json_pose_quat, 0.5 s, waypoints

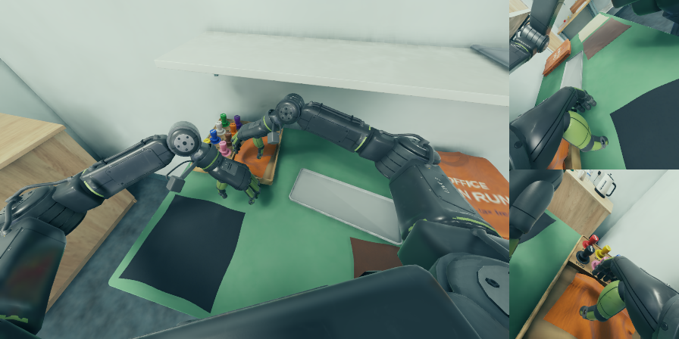R 530 -85 70, 5 7 -100, 48 87 8, 67, tips 15 6 124, 21 88 125, 4 88 125, -13 89 122, -27 89 109. L 359 -22 66, 0 -1 -100, 38 92 -1, 65, tips 15 -7 125, 21 -87 125, 3 -87 125, -13 -88 122, -28 -90 109. Base. Head -12 50. Camera 98 -17 499, 63 -13 -77, -21 -98 0
{"right": {"position": [0.530, -0.085, 0.070], "rotation": [0.016, 0.249, 0.968, 0.038], "gripper": 0.067, "thumb": [0.015, 0.006, 0.124], "index": [0.021, 0.088, 0.125], "middle": [0.004, 0.088, 0.125], "ring": [-0.013, 0.089, 0.122], "little": [-0.027, 0.089, 0.109]}, "left": {"position": [0.359, -0.022, 0.066], "rotation": [0.003, 0.194, 0.981, -0.005], "gripper": 0.065, "thumb": [0.015, -0.007, 0.125], "index": [0.021, -0.087, 0.125], "middle": [0.003, -0.087, 0.125], "ring": [-0.013, -0.088, 0.122], "little": [-0.028, -0.090, 0.109]}, "base": [0.000, 0.000, 0.000], "head": [-0.211, 0.872]}

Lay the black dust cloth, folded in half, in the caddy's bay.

{"right": {"position": [0.483, -0.063, 0.069], "rotation": [0.000, 0.210, 0.978, 0.007], "gripper": 0.080, "thumb": [0.015, 0.000, 0.124], "index": [0.021, 0.094, 0.125], "middle": [0.004, 0.094, 0.125], "ring": [-0.013, 0.094, 0.122], "little": [-0.028, 0.095, 0.107]}, "left": {"position": [0.318, 0.006, 0.066], "rotation": [-0.002, 0.204, 0.979, -0.001], "gripper": 0.079, "thumb": [0.015, 0.000, 0.125], "index": [0.021, -0.094, 0.125], "middle": [0.004, -0.094, 0.125], "ring": [-0.013, -0.094, 0.122], "little": [-0.028, -0.095, 0.107]}}
